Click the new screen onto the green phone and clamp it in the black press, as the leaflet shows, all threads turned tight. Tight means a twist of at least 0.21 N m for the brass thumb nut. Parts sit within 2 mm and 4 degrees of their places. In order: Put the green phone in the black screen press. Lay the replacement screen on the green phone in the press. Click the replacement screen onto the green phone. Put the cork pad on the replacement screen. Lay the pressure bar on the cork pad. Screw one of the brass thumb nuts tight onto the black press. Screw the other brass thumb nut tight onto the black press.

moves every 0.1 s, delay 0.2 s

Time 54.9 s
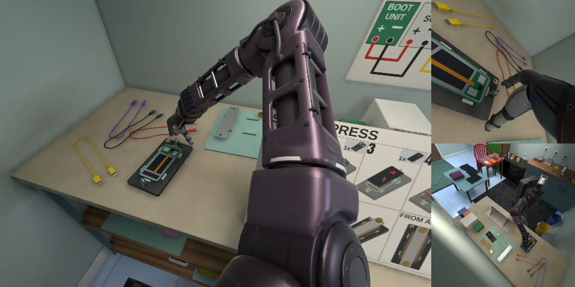C544 R470613377512599509422504562077t512493604i520582606m505585606r492534556l482533550e529526336 E447544

R547495536499520499500e516505500
R552497530499521500500e521506499
R556498523500522500500
R558500514501523501500
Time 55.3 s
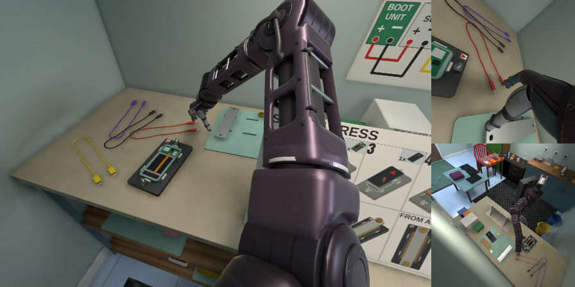C544 R487611393515599503440507580078t512493604i520582606m505585606r492534556l482533550e530524335 E447544

R560501506501523502500
R561502498502523502500
R561503493502523502500
R560504489502522503500
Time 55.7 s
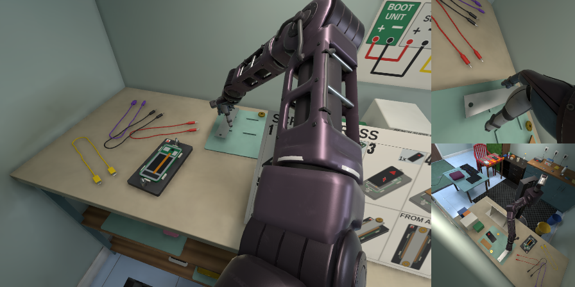C544 R510610398512599499466505594078t512493604i520582606m505585606r492534556l482533550e539524333 E447544

R560505487502522503500e528496486
R560505487502522503500
R560504487502522503500
R559505487502522503500
